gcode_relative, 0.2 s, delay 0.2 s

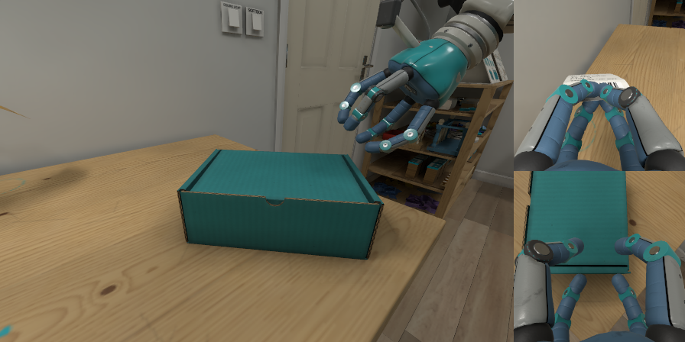R 490 -112 133, 4 67 -74, 69 -55 -47, 45, tips 0 -30 123, 29 0 123, 0 29 123, -29 0 123. L 452 486 197, 90 -29 -32, -7 -82 57, 0, tips 0 5 124, 7 0 123, 0 -8 122, -7 0 124. Base. Head 5 24. Camera 170 7 207, 91 7 -41, 8 -100 0

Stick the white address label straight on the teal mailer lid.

T1 G91 G1 X0.0 Y0.0 Z0.0 A0.0 B0.0 C0.0 S45.1
T2 G91 G1 X23.3 Y-40.0 Z2.0 A-4.2 B4.5 C-1.0 S0.2
T2 M100 (ring) 0.0 0.5 0.9
